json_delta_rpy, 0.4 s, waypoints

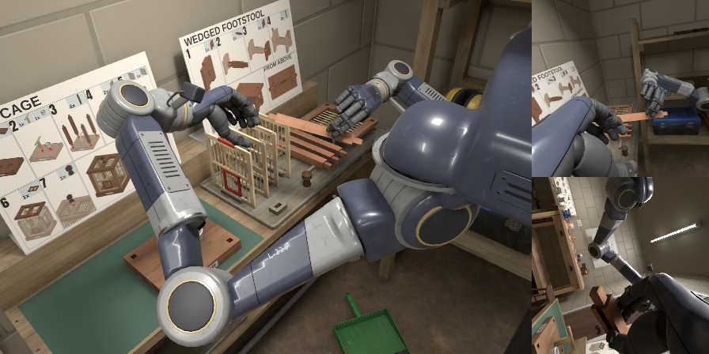R 410 -63 246, 37 79 -49, -50 62 60, 17, tips 15 31 124, 23 63 125, 6 63 125, -10 40 59, -21 38 54. L 437 168 345, -35 -50 -79, -42 84 -34, 35, tips 15 -22 124, 21 -72 126, 4 -72 126, -13 -72 122, -28 -74 109. Base. Camera -68 610 751, 58 -54 -61, -72 -70 -5

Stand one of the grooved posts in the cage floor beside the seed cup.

{"right": {"position": {"x": -32.5, "y": 67.9, "z": 7.1}, "rotation": {"roll": 20.6, "pitch": -4.6, "yaw": 15.4}, "grip": 0.01, "thumb": {"thumb_x": 1.1, "thumb_y": 14.8, "thumb_z": -4.4}, "index": {"index_x": -1.0, "index_y": -7.8, "index_z": -2.2}, "middle": {"middle_x": -0.4, "middle_y": -8.4, "middle_z": -3.6}, "ring": {"ring_x": -0.2, "ring_y": 0.3, "ring_z": 0.1}, "little": {"little_x": 0.6, "little_y": -0.1, "little_z": 0.3}}, "left": {"position": {"x": 0.5, "y": -31.7, "z": 12.2}, "rotation": {"roll": -1.6, "pitch": 3.3, "yaw": -3.4}, "thumb": {"thumb_x": 0.1, "thumb_y": 0.2, "thumb_z": 0.0}, "middle": {"middle_x": 0.0, "middle_y": -0.1, "middle_z": 0.0}, "ring": {"ring_x": 0.0, "ring_y": -0.1, "ring_z": 0.0}, "little": {"little_x": 0.0, "little_y": -0.5, "little_z": 0.0}}, "base": {"forward": 0.0, "left": -0.1, "turn_left": 0.0}}
